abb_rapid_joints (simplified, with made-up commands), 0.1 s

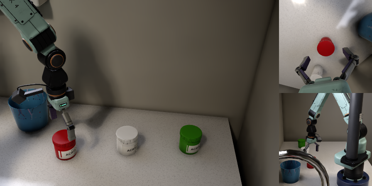R joints -1 28 4 130 2 21 3, 289 17 999, 0 0 -100, 0 100 0, 92. Camera 77 -553 1487, 53 65 -54, 79 -62 2
MoveAbsJ [-0.5,28.5,3.7,130.4,1.9,21.2,3.1], v10, fine, tool0;
g_MoveTo 92.0;

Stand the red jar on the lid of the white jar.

MoveAbsJ [-0.6,30.1,3.7,130.4,2.0,19.6,3.2], v80, fine, tool0;
